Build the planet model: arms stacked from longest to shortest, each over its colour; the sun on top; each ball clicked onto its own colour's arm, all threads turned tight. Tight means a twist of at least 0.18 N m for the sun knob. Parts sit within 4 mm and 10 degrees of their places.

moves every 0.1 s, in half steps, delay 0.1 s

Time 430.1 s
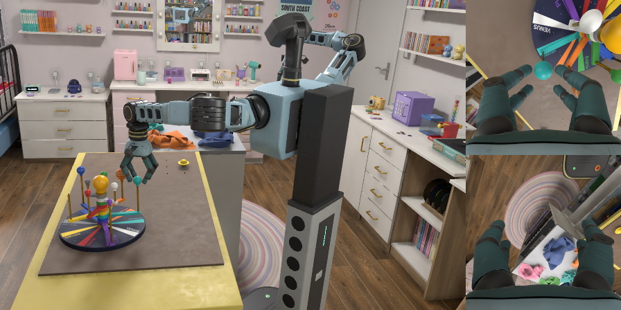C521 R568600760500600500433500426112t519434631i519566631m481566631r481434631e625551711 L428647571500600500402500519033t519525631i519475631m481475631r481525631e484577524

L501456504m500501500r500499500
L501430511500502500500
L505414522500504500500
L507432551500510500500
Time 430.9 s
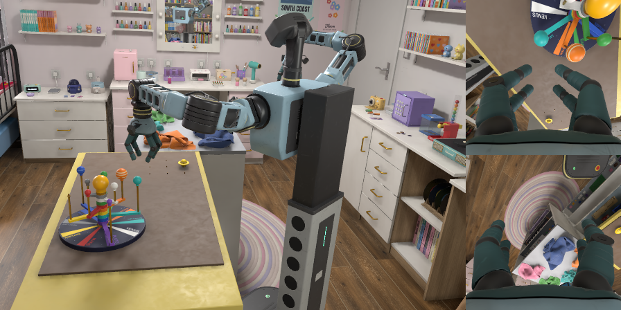C521 R568600760500600500433500426112t519434631i519566631m481566631r481434631e625551711 L430633586500600499405500531033t519525631i519475631m481476631r481524631e474581529

L526546649502534500500t500499499
L528548650502534500500i500501500
L527550652502534500500t500499500
L525550651502534500500e419594613
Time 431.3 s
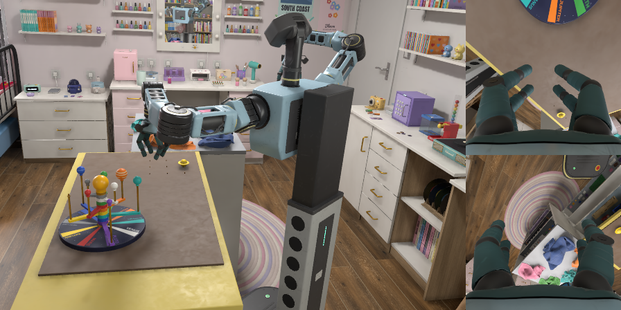C521 R568600760500600500433500426112t519434631i519566631m481566631r481434631e625551711 L435641611500600500413500550032t519524631i519476631m481476631r481524631e454597543

L523548651502534500500t500501500e434580619
L526548649502534500500t500497499i500506499m500506499r500495499
L526548649502534500500t500499500i500501500m500501500r500499500
L526550649500534500500
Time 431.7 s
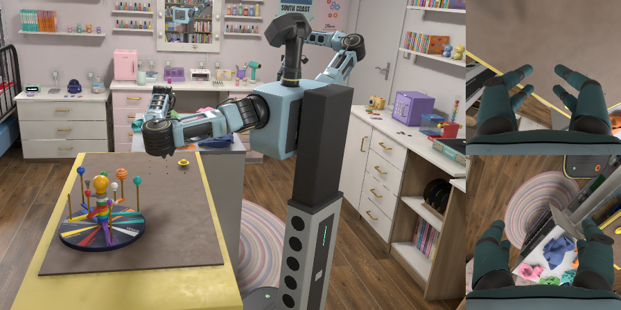C521 R568600760500600500433500426112t519434631i519566631m481566631r481434631e625551711 L439649637501600500425500566028t519523631i519478631m481478631r481523630e444611568

L524550649502534500500i500499500m500499500
L524550649501534502500i500499500
L524550647501534502500
L524550647501534502500
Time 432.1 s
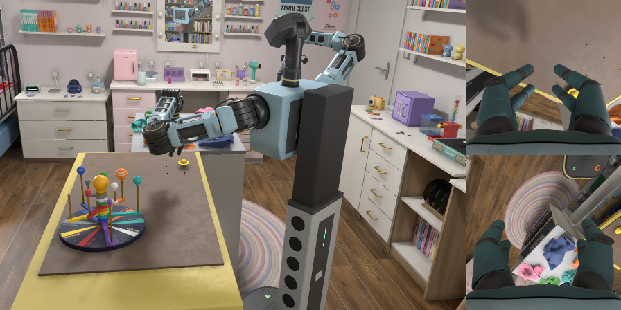C521 R568600760500600500433500426112t519434631i519566631m481566631r481434631e625551711 L444658663501600499441501580029t519523631i519478631m481478631r481523631e443617593

L524550647502534500500
L521550642504532501500
L520552629503530503500
L513546602503524503500
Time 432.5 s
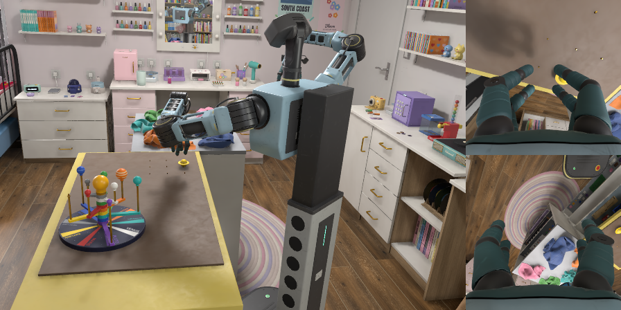C521 R568600760500600500433500426112t519434631i519566631m481566631r481434631e625551711 L449666688501600499458501591029t519523631i519477631m481478631r481523631e450618616

L509538570503516503500
L502526542
L498516522502504500500
L498508510502502500500
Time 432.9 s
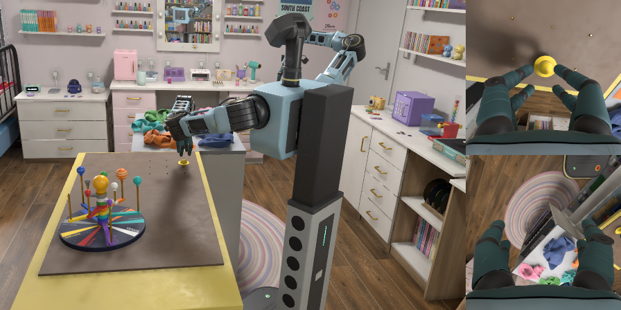C521 R568600760500600500433500426112t519434631i519566631m481566631r481434631e625551711 L451672700500600500467500594029t519523631i519477631m481478631r481523631e456618625

hold
hold
hold
hold
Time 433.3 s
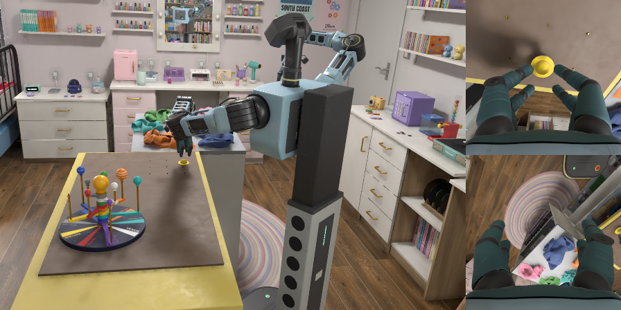C521 R568600760500600500433500426112t519434631i519566631m481566631r481434631e625551711 L451672700500600501467499595029t519523631i519477631m481478631r481523631e456618625

hold
hold
L497504503
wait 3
L500516502
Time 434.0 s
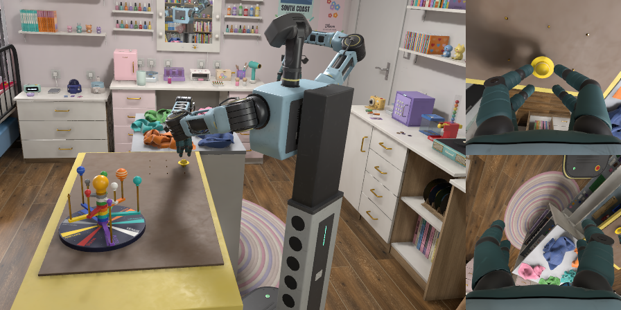C521 R568600760500600500433500426112t519434631i519566631m481566631r481434631e625551711 L450672700500600501467499595029t519523631i519477631m481478631r481523631e456618625

L498528500498500501500
L498544500
L498548501
L498544501
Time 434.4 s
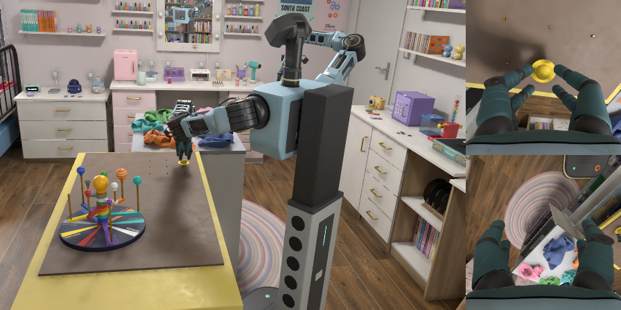C521 R568600760500600500433500426112t519434631i519566631m481566631r481434631e625551711 L450678700500600500467500595029t519523631i519477631m481478631r481523631e457620625

L500534502
L499520504
L499510504
L499506504
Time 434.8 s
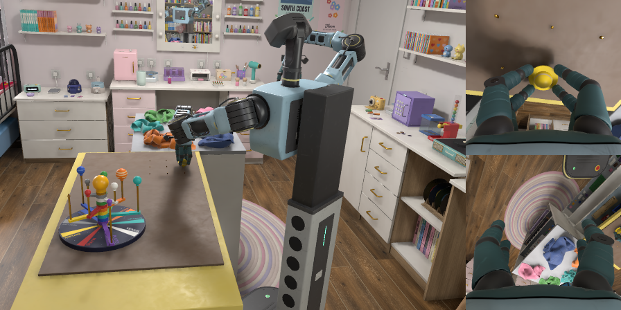C521 R568600760500600500433500426112t519434631i519566631m481566631r481434631e625551711 L450682699500600500467500595029t519523631i519477631m481478631r481523631e458621625

hold
hold
Lm500499501r500500501
hold
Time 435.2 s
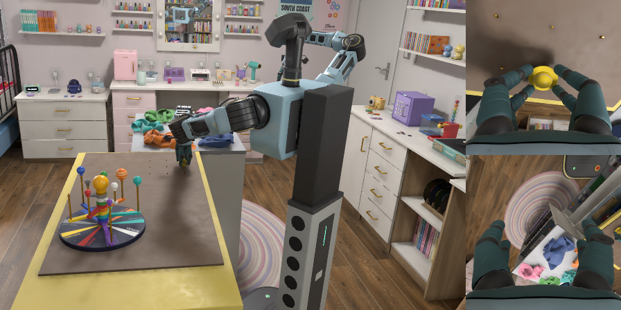C521 R568600760500600500433500426112t519434631i519566631m481566631r481434631e625551711 L450682699500600500467500595029t519523631i519477631m481477631r481523631e458621625

Li500500501
hold
hold
L501506502
L503506503
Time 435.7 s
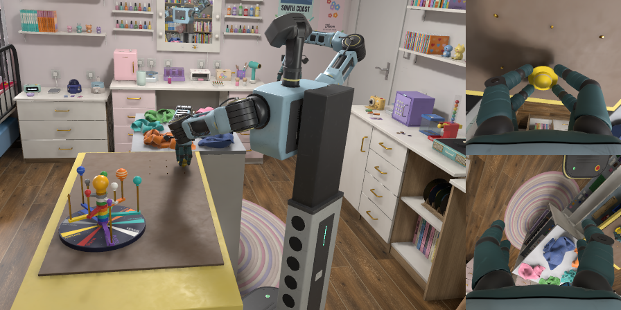C521 R568600760500600500433500426112t519434631i519566631m481566631r481434631e625551711 L450682700500600500467500595030t519523631i519477632m481477631r481523631e458621625

hold
L503504505
Li500501499
hold
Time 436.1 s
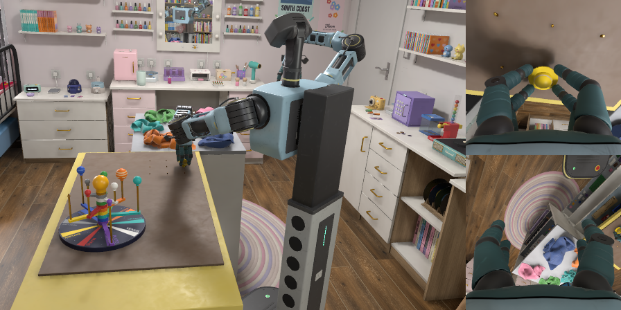C521 R568600760500600500433500426112t519434631i519566631m481566631r481434631e625551711 L451682700500600500467500594030t519523631i519477632m481477631r481523631e458621625

hold
Lm500506500r500494500
Li500499500
Lr500494499
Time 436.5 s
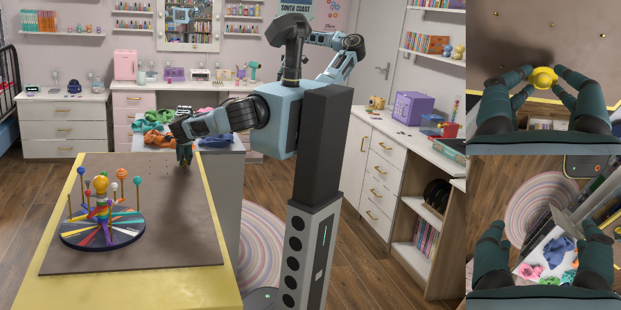C521 R568600760500600500433500426112t519434631i519566631m481566631r481434631e625551711 L451682700500600500467500594030t519523631i519477631m481479632r481522632e458621625

Lm500501499r500493499
Lt500499500i500502500m500504499r500496499
Lt500495499i500507499m500509497r500491497
Lt500492498i500512497m500515495r500487495
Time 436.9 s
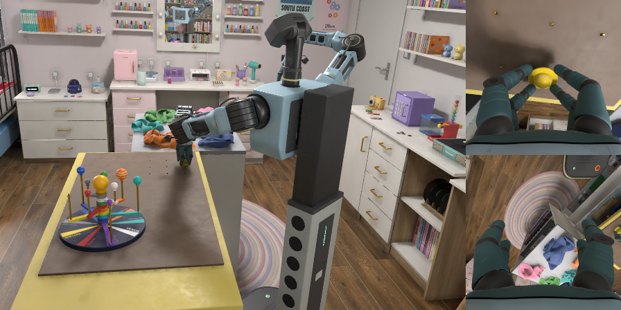C521 R568600760500600500433500426112t519434631i519566631m481566631r481434631e625551711 L451682700500600500467500595030t519523631i519476631m481479632r481519632e458621625

hold
hold
hold
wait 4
L498494501
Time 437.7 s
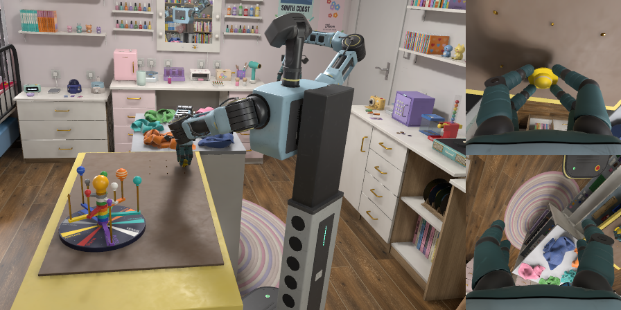C521 R568600760500600500433500426112t519434631i519566631m481566631r481434631e625551711 L451683700500600500467500595026t519520631i519478631m481480632r481519632e458621625

L496472501
L488446491t499496499i500508498m500513496r500488496
L475422477t499497499i500506498m500511497r500490497
L457418452500496500500i500507498r500489496
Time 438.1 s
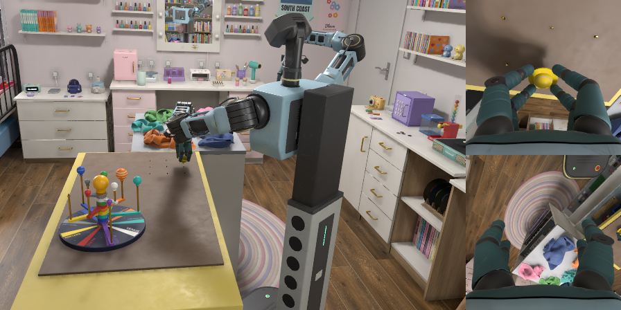C521 R568600760500600500433500426112t519434631i519566631m481566631r481434631e625551711 L449674698499600500467500595026t519521631i519478631m481480632r481519632e455619623

L435430423498494500500t500495499i500508498m500513496r500488496
L418448400498492500500t500494498i500509497m500514495r500487495
L409460388499488498500i500510497r500486495
L409464381499486498500
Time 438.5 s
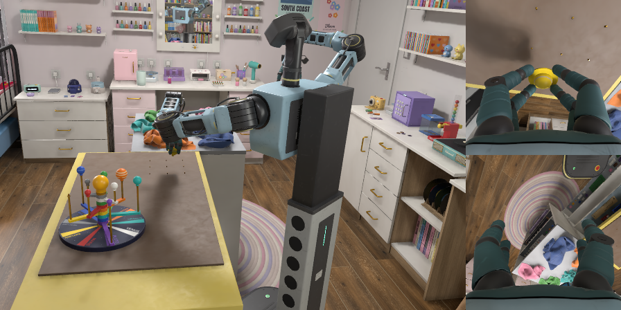C521 R568600760500600500433500426112t519434631i519566631m481566631r481434631e625551711 L436663682499600500463499593025t519520630i519479630m481480632r481519632e446615608

L412466378498484500500
L416466377498482500500
L418468376498478500500
L421468374498476500500
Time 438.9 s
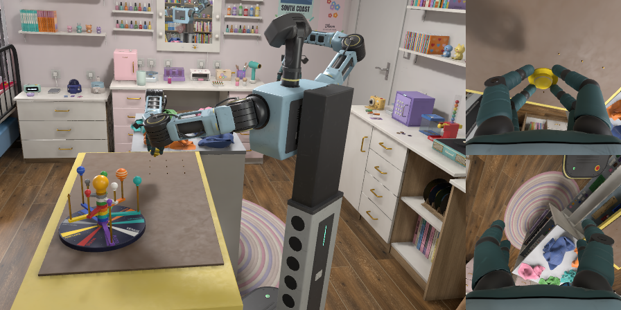C521 R568600760500600500433500426112t519434631i519566631m481566631r481434631e625551711 L421657660500600501453499588025t519520630i519479630m481480632r481519632e441612589

L423468373498474500500
L426466371498472500500
L430466370500470500500
L433468369500466500500
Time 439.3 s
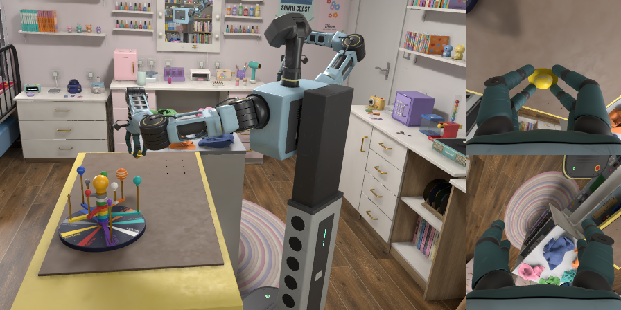C521 R568600760500600500433500426112t519434631i519566631m481566631r481434631e625552711 L408651637500600501439500579025t519520630i519479630m481480632r481519632e442607571

L437468368498464500500t500496499i500508498m500512496r500488496
L439466367498462500500t500497500i500506499m500511497r500490497
L442466365498460500500i500507498m500511496r500489496
L444466364498458500500t499496499i500508498m500512496r500488496
